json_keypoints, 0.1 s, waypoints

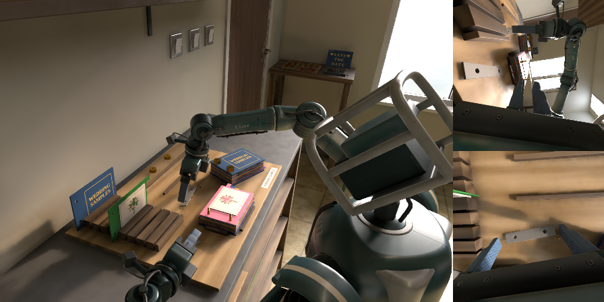R 566 23 50, 17 11 -98, 53 -85 0, 110. L 361 187 83, 39 -92 -8, -34 -23 91, 16. Base. Camera -79 580 625, 59 -66 -47, -73 -68 4
{"right": {"points": [545.0, 9.6, 167.5, 531.4, 78.0, 50.2, 599.7, -32.4, 49.8]}, "left": {"points": [314.0, 296.8, 92.9, 354.4, 182.6, 99.7, 366.8, 190.7, 66.6]}, "base": [0.0, 0.0, 0.000]}

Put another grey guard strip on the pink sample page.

{"right": {"points": [544.1, 9.4, 167.1, 532.0, 78.3, 50.0, 599.3, -32.8, 49.7]}, "left": {"points": [308.7, 341.7, 98.2, 343.7, 225.7, 105.2, 363.3, 235.5, 76.3]}, "base": [0.3, 0.3, 0.000]}
